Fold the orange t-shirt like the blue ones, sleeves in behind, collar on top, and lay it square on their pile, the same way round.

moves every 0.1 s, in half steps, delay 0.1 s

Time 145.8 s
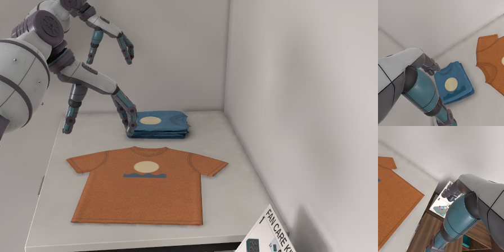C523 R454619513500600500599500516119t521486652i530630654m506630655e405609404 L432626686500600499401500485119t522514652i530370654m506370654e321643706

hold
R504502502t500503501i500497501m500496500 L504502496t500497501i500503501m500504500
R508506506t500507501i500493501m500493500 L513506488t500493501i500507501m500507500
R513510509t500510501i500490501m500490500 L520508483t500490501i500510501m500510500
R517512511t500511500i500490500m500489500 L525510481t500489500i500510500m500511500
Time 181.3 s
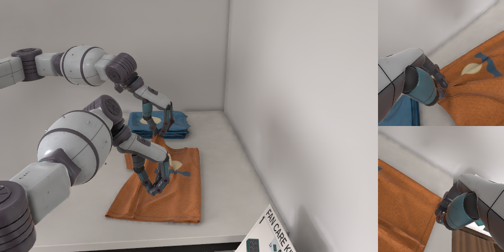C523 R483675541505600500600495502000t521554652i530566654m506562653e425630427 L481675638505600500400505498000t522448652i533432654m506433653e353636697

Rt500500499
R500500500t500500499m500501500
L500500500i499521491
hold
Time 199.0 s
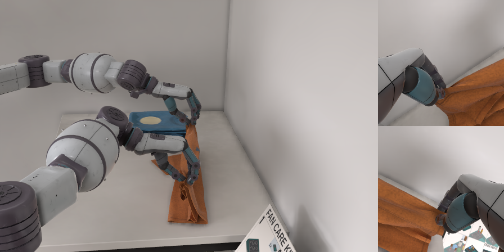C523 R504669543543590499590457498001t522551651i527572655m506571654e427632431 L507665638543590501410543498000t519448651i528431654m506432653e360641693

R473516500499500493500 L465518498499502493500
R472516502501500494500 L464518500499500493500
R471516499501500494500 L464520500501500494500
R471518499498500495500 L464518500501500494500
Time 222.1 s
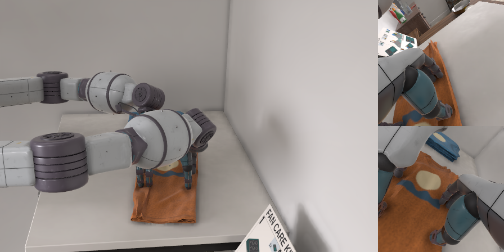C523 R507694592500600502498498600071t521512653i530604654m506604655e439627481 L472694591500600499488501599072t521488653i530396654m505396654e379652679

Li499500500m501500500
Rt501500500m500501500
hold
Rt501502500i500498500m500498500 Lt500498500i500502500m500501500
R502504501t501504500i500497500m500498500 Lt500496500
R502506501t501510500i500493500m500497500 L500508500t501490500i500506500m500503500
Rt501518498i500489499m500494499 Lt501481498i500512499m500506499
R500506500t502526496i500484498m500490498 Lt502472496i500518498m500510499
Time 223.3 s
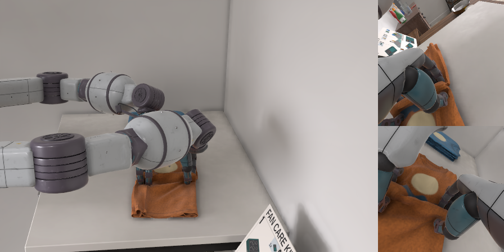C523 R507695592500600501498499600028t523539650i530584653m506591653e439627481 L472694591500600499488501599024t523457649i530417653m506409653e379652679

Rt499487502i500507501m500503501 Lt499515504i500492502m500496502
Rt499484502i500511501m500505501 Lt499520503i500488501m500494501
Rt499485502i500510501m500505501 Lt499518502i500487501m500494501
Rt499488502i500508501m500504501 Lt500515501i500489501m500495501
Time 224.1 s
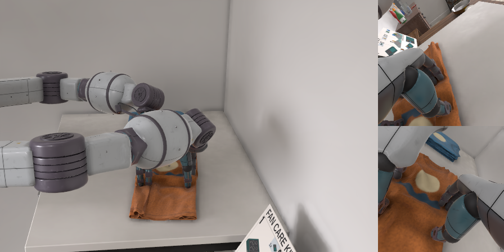C523 R506694592500600501498499600057t521518654i530597655m506596655e439627481 L472694591501600499488501599059t521483653i530403655m506404654e379652679

Rt501512499i500494499m500497499 Lt501487499i500506499m500503499
Rt501517498i500491499m500495499 Lt501480497i499511498m500505498
R502506501t501519497i500489499m500494499 Lt502474495i500516498m500508498
Rt501517496i500489498m500493498 Lt502479495i500514498m500508499
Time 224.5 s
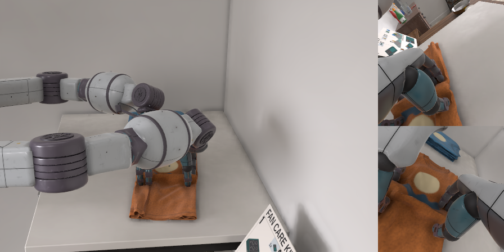C523 R507695592500600501498499600039t522531652i530590654m506592654e439627481 L472694591501600499488501599038t522468652i530411653m506408653e379652679

Rt501511498i500492499m500494499 Lt501487497i500510498m500507499
Rt500503500i500496500 Lt500497500i500505499m500505500
Rt500498502i500499501m500498501 Lt499503502i500501501m500503501
Rt499496502m500498501 Lt499506502i500498501
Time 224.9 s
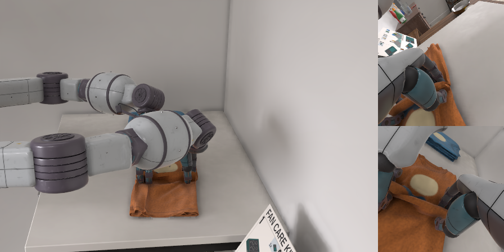C523 R507695593500600502498498600019t522543650i530581653m506585653e439627481 L472694591500600499488501599014t523453649i530421652m506416652e379653679

Rm500498501 Lt499506502i500499501m500502501
Rm500497500 Lt499505502i500498501
Rt500499500i500499500 Li500499501
Rt500501500i500498500m500497500 Lt500497500i500502500m500503500
Rt500504500i500496500m500497500 Lt501494499i500504500m500504500
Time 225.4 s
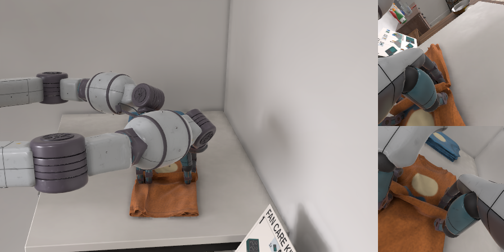C523 R507695593500600502498498600020t522541651i530581654m506583654e439627481 L472694591501600499488501599019t522459652i530421653m506418654e379652679

Rt501510497i500493498m500495499 Lt501488497i500507498m500505499
Rt502517495i500488497m500493498 Lt501486496i500509498m500506499
Rt502517494i500488496m500493498 Lt501486495i500510497m500506498
Rt501516494i500488496m500493498 Lt502486495i500511497m500506498
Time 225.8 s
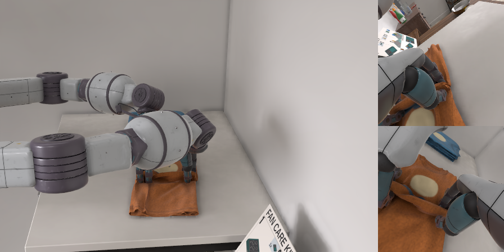C523 R507695592500600502498498600006t523549650i530575653m506578653e439627481 L472694591501600499488501599007t522451650i530425653m506423653e379652679

Rt502517494i499487496m501493498 Lt502484494i499512496m500506498
Rt502517493 Lt502482493i499514496m500507498
Rt503519493i499486495m500493498 Lt502480492i499515495m501507498
Rt503520492i500485495m500492498 Li500516495m501507498
Ri500484495 Lt502479491i500516494m501508497
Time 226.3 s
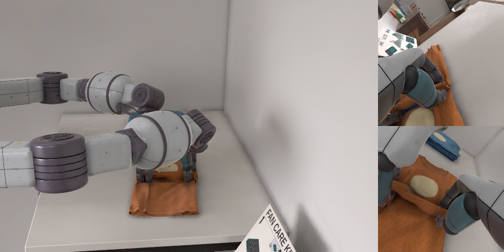C523 R507695592500600502498498600004t522550650i529574653m506575653e439627481 L472694591500600499488501599004t522451650i529426653m506426653e379652679

Rt503521491i500483494m501492497 Lt502478491i500517494
Rm500491497 Lm500508497
hold
hold
Rt503522491
Ri499483494
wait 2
Ri500482493m501491496
Rt503523490
hold
R502500501 L502502501504500502500
R502494501 L502498501506500501500
R502490501 L502494501
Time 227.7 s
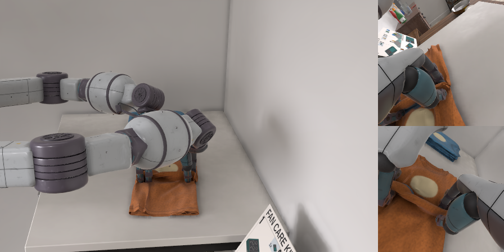C523 R507694593500600502498498600003t522550650i529573654m506574654e439627481 L472694591500600499488501599004t522451651i529426653m506426653e380652679

R500488500 L500490500t503477491i500517494m500508497
R499484502503500499500 L500486500502500501500
R499484502 L499484502i500518493
R502482501 L501482503t502476490m501509497e502484501
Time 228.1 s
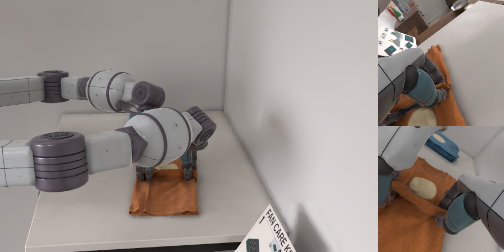C523 R507692593500600502498498600003t522550650i529573654m506574654e439626481 L472692592500600502488498599004t523451651i530426654m505426653e380651678

R501482503 L501482503
R500480504 L501480503503498499500i499519493
R498480504502500501500 L499480502
R501476503 L501476503m500509496
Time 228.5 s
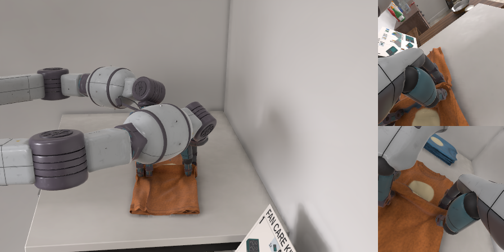C523 R507688593500600503498497600003t522550650i529573654m506574654e438625481 L472689592500600503488497599004t523451651i530426654m506427654e381648678

R501476503503500499500 L500474504502500501500t502475489
R499474506503500499500e499484502 L499472506504502502500
R498472508504500500500e499484502 L499470506m501509496
R500466509 L500470509504500500500
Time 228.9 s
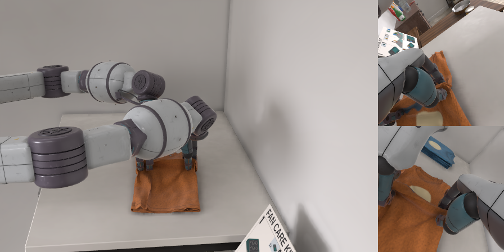C523 R507684594500600504498496600003t522550650i529573654m506574654e438623480 L472683593499600505488495599003t523451651i530427654m505427654e381646678

R501466512504500500500 L501468512504500500500
R500464513506500501500 L500464513506500501500
R499464515506500501500 L499464515506500501500
R499464515506500501500 L500462513506500501500e503470499
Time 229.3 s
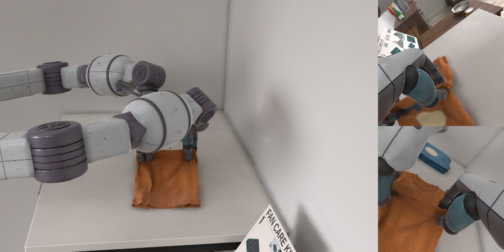C523 R507676597500600508498492600003t522550650i529573654m506573653e438621481 L472676595499600508488492599003t523451651i530427654m506427654e382642678

R499462515507500499500 L501460516506500501500
R499460515507500499500e498486504 L501458516508500502500
R501458516507500499500e498482508 L499458515508500502500
R501458516506500501500 L499458515509500500500
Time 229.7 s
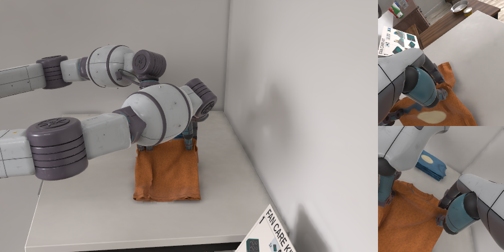C523 R507668600500599513499487599003t522550650i529573654m506573653e438619482 L472668599498599512488488598003t523451651i530427654m506427654e382636678

R501458516507500499500 L500458518509500500500
R500456518509500500500 L501456516508500502500
R500456518509500500500 L501456516508500502500
R500458518509500500500 L500458518508500502500e503470495
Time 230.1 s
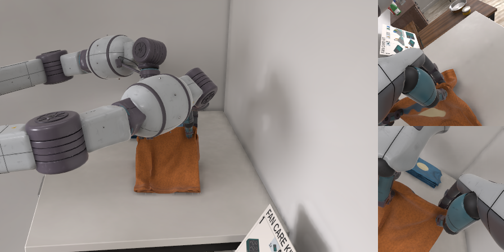C523 R507659604500598518498482598003t522550650i529573654m506573653e437616484 L472659603498598518488482598003t523451652i530427654m506427654e383631677

R500458518509500500500 L500458518509500500500i499519493e503468495
R498460517507500499500t503523491 L500458518507500499500e503472495
R498462517506500501500 L498460517506500501500e503476495
R500460518506500501500 L499462515506500501500t503474489m500509496e500474496
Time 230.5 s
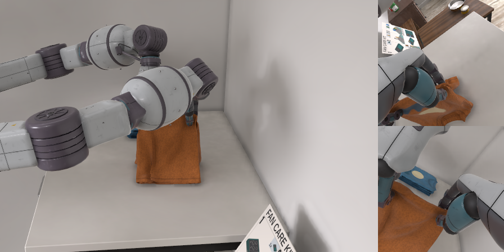C523 R506651608500597523499477597002t522550650i529573654m506573654e437615486 L472651606498597523488477597003t522452652i529428654m506428654e384625675

R501464516506500501500t503523490i500481493m501491496 L501464516508500502500
R501462516505500498500 L501464516506500501500t503473489
R499468515505500498500e498486513 L499468515506500501500
R499468515504500500500m500490496e497486514 L500468513m501509496
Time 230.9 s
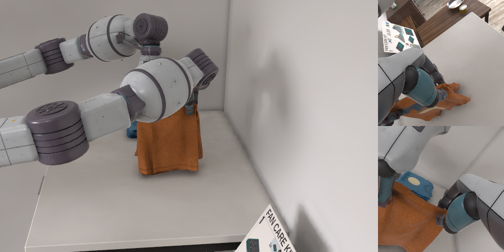C523 R506643611499596527499473596002t522551651i530573654m506574654e437613489 L472643610497596527488473595003t522452652i529428654m505428653e384621674

R499470511504500500500e499488511 L501470512504500500500i500519492
R499474511504500500500e499494511 L499474511504500500500
R502472510504500500500t503524490e497494510 L500472509504500500500
R500476509504500500500e499492511 L500474509504500502500
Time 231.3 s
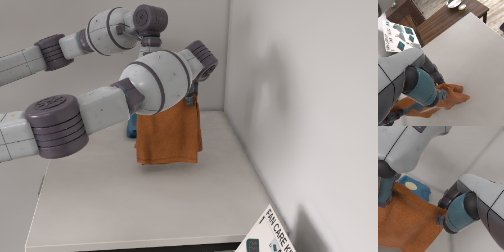C523 R506637614500595530498470595002t522551651i531573654m506573654e436610491 L472637613497595530488470595003t522452652i528428654m506428653e385617673

R499478506 L501478507504500502500
R499478506503500499500i499480492 L499480506
R500482504 L500482504503500499500
R500484504502500501500 L500482504503500499500
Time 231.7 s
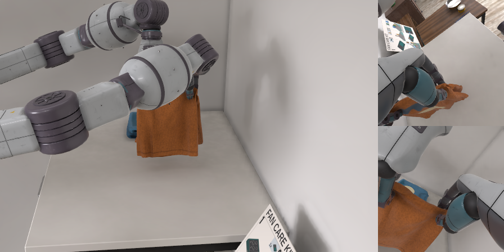C523 R506632616500595532498468595002t522551651i531574654m506573654e436609493 L472632614496595532489468594003t522452652i528428654m506428653e385614672

R501484503502500501500 L501484503
R501486503 L501486503502500501500
R501486503503500499500 L501486503
R498488504 L499488502502500501500
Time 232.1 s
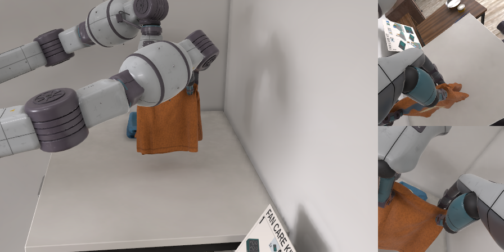C523 R506629616499594533499467594002t522551651i531573654m506573654e435608494 L472629615496594533488467594003t522452652i528428654m506428653e386612671

R499488502 L499488502503500499500
R499492502 L499492502
hold
hold
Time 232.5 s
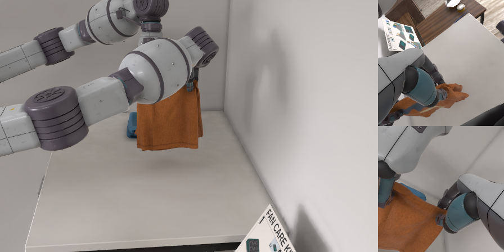C523 R506626617500594534498466594002t522551651i531573654m506573654e435607495 L472626616496594534488466593003t522452652i528428654m506428653e386611671

hold
hold
hold
R500498500
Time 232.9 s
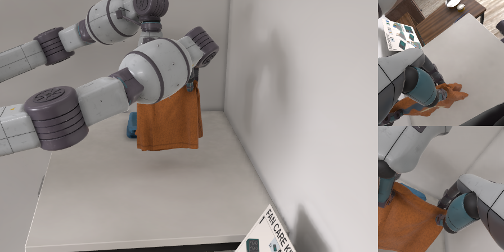C523 R506626617500594534498466594002t522551651i531573654m506573654e435607495 L472626616496594534488466593003t522452652i528428654m506428653e386611671

hold
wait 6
B501500502
B506498508
B510496512
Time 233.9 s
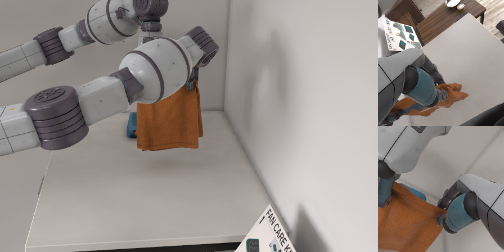C523 R506626618500594534498466594002t522551651i531573654m506573654e435607495 L471626616496594534488465593003t522452652i528428654m506428653e386611671

B509497511
hold
B501500501
B501499501
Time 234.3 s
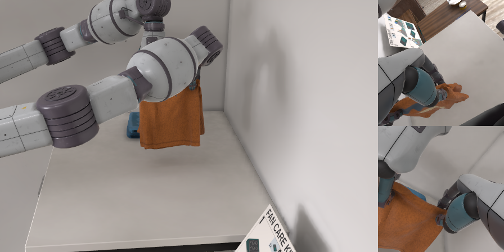C523 R508627623498594534496466594002t522551651i531573654m506573654e439607499 L473627621495594534486466593003t522452652i528428654m506428653e385611673

B502499503
B504499505
B505499506
B506498507
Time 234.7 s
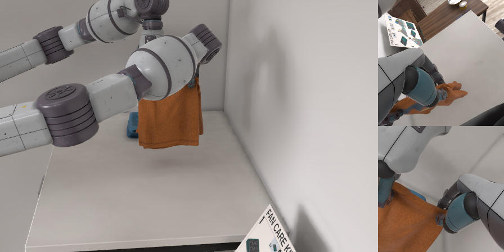C523 R507626624498594534495466594002t522551651i531573654m506573654e440607500 L473626622495594534485465593003t522452652i528428654m506428653e385611673

B506498508
B507497509
B508497510
B509497510
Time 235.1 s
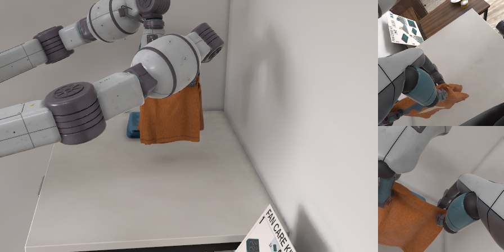C523 R508626629498594534493466594002t522551651i531573654m506573654e444607503 L473626626494594534483466592003t522452652i528428654m506428653e385611675

B509497511
B509497512
B510497512
B510497512
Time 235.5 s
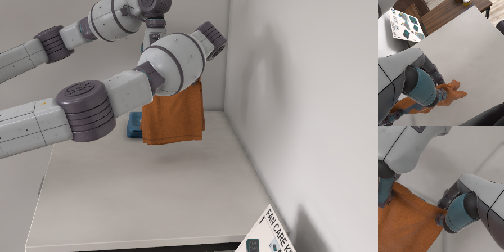C523 R509626636496594534490466593002t523551651i531573654m506573654e448607507 L474626632493594534480466592003t522452652i528428654m506428653e384611678

B510497513
B511497514
B511496514
B511496513
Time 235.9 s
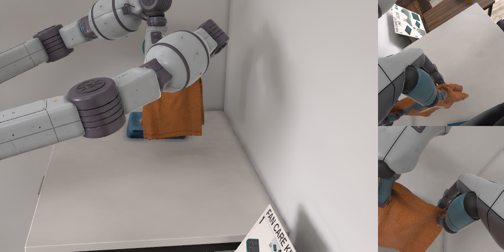C523 R509626644495594534486466593002t523551651i531574654m506573654e454607513 L475626638492594533476466591003t522452652i528428654m506428653e383611681

B510496513
B511497513
B510497513
B510497513
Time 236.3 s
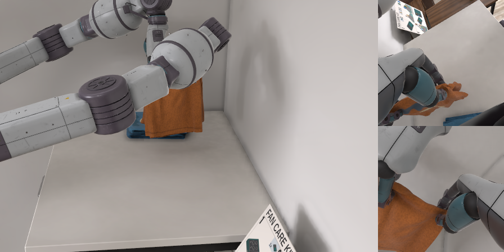C523 R509626651494594533483466592002t523551651i531574654m506573654e459607518 L475626644491594533473465590003t521452652i528428654m506428653e382611683

B510497512
B510497511
B509497510
B508497510
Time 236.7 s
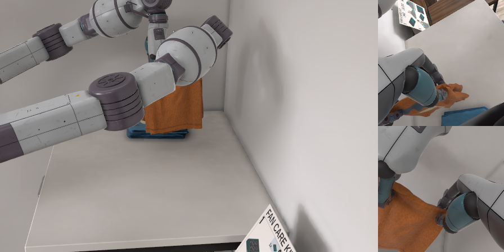C523 R509626658493594533479466592002t523551651i531574654m506573654e463607524 L476626650489594533470466589003t521452652i528428654m506428653e381611686

Lt504472488 B507497510
B506498509
B506498507
B505498506
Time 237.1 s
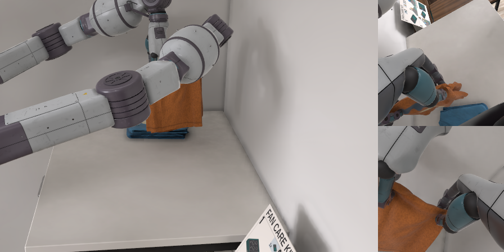C523 R509626664492594533477466591002t523551651i531574654m506573654e467607528 L475626655488594532467466588003t521452652i528428654m506428653e379611688

B504499505
B503499504
B503499503
hold
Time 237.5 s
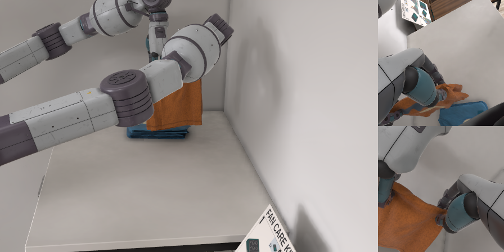C523 R509626666491594533476466591002t523551651i531574654m506573654e469607531 L475626657488594532466466588003t521452652i528428654m506428653e379611689

hold
hold
hold
hold
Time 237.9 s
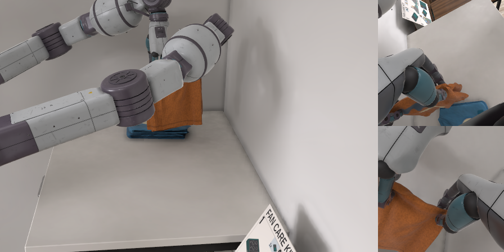C523 R509626667491594533476466591002t523551651i531574654m506573654e469607531 L475626657488594532466466588003t521452652i528428654m506428653e379611689

hold
hold
hold
hold
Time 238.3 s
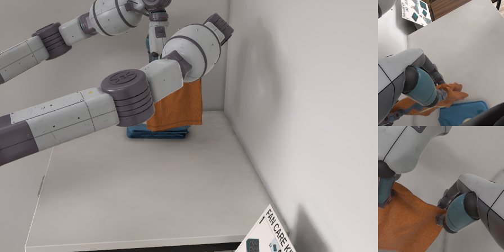C523 R509626667491594533476466591002t523551651i531574654m506573654e469607531 L475626657488594532466466588003t521452652i528428654m506428653e379611689

hold
hold
hold
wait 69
Re504516502
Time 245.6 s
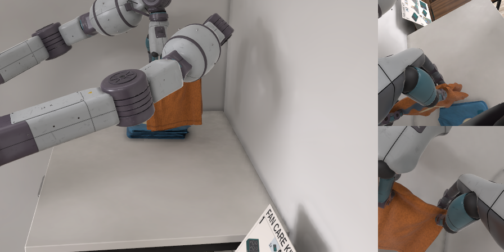C523 R509626667491594533476466591002t523551651i531574654m506573654e469607531 L475626657488594532466466588003t521452652i528428654m506428653e379611689

Re506530505 Le500498500
Re505538507
Re504538509
Re503536508
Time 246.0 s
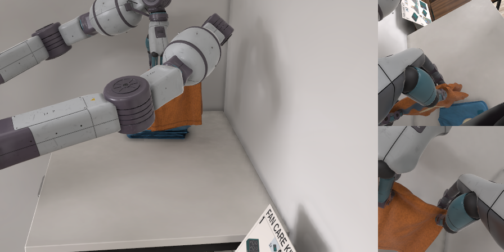C523 R509626667491594533476466591002t523551651i531574654m506573654e470612532 L475626657488594532466466588003t521452652i528428654m506428653e379611689

Re502534514
Re500530509 L499500502
R501500503502504501500 L500498509502504501500
R502504505502506501500 L499500515502506501500
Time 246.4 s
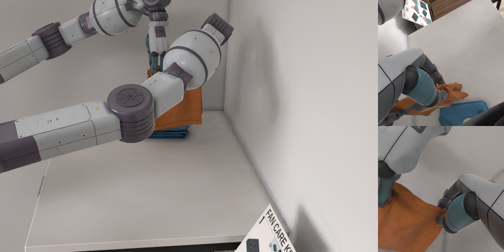C523 R509626667491594533476466591002t523551651i531574654m506573654e470619534 L475626657488594532466465588003t521452652i528428654m506428653e379611689

R503500508503508499500 L501496516502506501500
R501500507503508499500 L498498517502506501500
R501500507502508501500 L500500518504508502500
R503498508504510502500 L499500520504508500500
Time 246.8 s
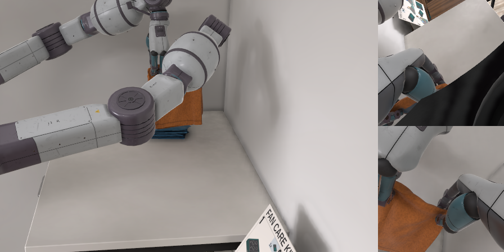C523 R509626668493593535481464592002t523551651i531574654m506573654e471620533 L475626661489593534471464589003t521452652i528428654m506428653e379611689

R502498510504510500500 L500500522504510500500
R503500508504510500500 L501500525504510502500
R502500510504512500500 L501498525504512502500e502486496
R504500511504514500500 L502500528504512502500e492480498
